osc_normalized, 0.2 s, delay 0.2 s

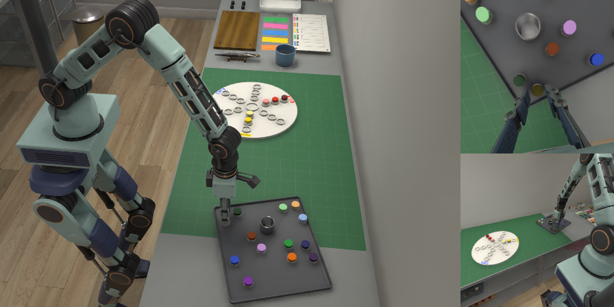R 494 -159 870, 0 0 -100, 4 -100 0, 35. Base. Camera 585 -940 1867, -7 72 -69, 99 10 0

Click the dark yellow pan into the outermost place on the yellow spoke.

[0.002, 0.000, -0.012, 0.000, 0.000, 0.000, 0.75, 0.000, 0.000, 0.000]
